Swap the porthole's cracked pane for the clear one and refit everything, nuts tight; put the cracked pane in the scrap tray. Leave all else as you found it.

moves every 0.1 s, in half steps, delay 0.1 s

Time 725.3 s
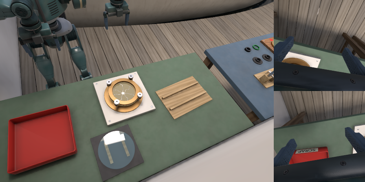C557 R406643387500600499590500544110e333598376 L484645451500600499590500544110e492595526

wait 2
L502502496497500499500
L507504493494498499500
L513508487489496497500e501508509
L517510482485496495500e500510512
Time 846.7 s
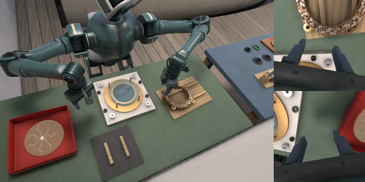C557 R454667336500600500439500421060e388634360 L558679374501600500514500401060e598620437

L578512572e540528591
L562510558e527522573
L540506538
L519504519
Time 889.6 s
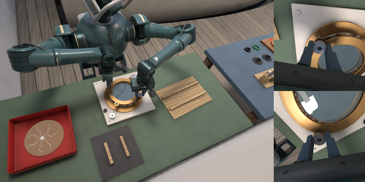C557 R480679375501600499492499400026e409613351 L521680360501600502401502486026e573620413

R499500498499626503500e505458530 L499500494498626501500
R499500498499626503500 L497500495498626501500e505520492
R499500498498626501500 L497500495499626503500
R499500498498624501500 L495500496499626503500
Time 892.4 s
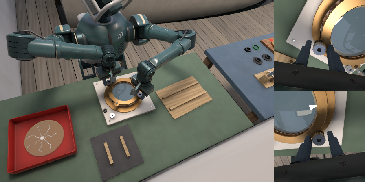C557 R479679374499600499422499438035e410606356 L521680360502600501422501563035e574624411

R502502499502374499500 L500500500500374500500e491472508
R500500500502374499500 L500500500500374500500
R500500500499374498500e500534481 L500500500500374500500
R501500502499374498500 L500500500500374500500
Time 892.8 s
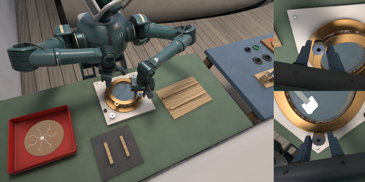C557 R480679374500600500499500400035e410614350 L521680360501600501402501479035e573619413

R501500502500374500500e501532483 L500500500500374500500e485468510
R500500500502376499500 L499500498499376498500
R500500500502376499500e502532485 L500500500499376498500
R500500500500376500500 L500500500500376500500
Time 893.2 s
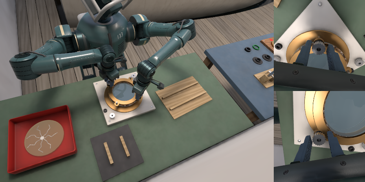C557 R480679375501600500577499437035e410621346 L521680360501600501456501410035e570613415

R500500500500376500500 L500500500500376500500
R500502500500376500500e507530489 L499500498500376500500
R499502498500382500500 L500500500498382501500e470464512
R500500500500422500500 L500498500498424501500
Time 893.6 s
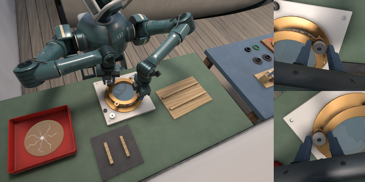C557 R480680374501600500598499520035e411628344 L521680360502600501541500409035e565607416

L500498500500470500500
hold
hold
R500500500500526500484 L500500500500528500484
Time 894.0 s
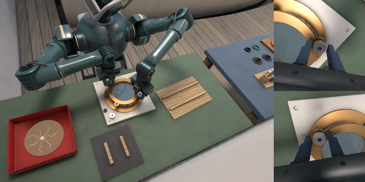C557 R480680374500600501586499552035e412630343 L521680360502600501570499428035e562604418

R500500500500556500500 L500500500500558500500
R500500500500588500500 L501500502500588500500
R500500500500612500500e493468511 L503500501500610500500
R500500500498624501500 L503500501500622500500
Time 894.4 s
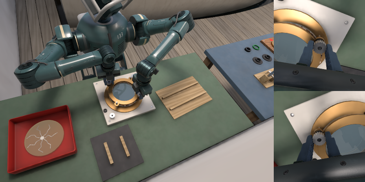C557 R480680374501600500598499519027e411628344 L521680360501600500540500408027e565606417

R500500500499626503500 L502500499500624500500
R500500500501626502490e496466517 L503500498500626500490
R500500500500626500500 L502500496500626500500
R500500500500624500500 L502500496500624500500e511526491
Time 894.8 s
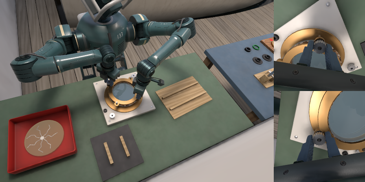C557 R479680374501600500577499436027e410621346 L521680360501600501455501411027e570613415

R500500500500624500500 L501500494500624500500
R502500499498624501500e502460522 L501500494499624498500
R502500499499626503500 L500500493497626499500
R502500499498626501500 L500500493498626501500
